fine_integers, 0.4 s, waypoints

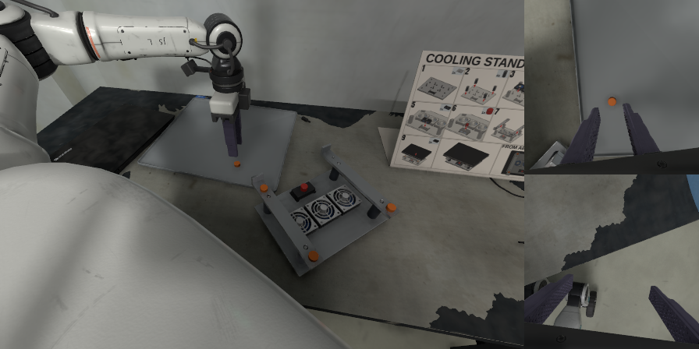R 392 -295 167, 0 0 -100, 0 -100 0, 128. L 434 383 80, -1 0 -100, 86 50 -1, 39. Base. Head 39 49. Camera 131 49 473, 51 41 -75, 62 -78 0
39232,-29528,16729,-31411,3,1,12800,43398,38264,7983,-15659,-27187,83,3927,0,0,0,6738,8532

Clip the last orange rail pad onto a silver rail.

39215,-29531,16750,-31414,-1,0,12800,43467,38308,6184,-15689,-27238,-14,3927,-1,-2,3,6723,8532
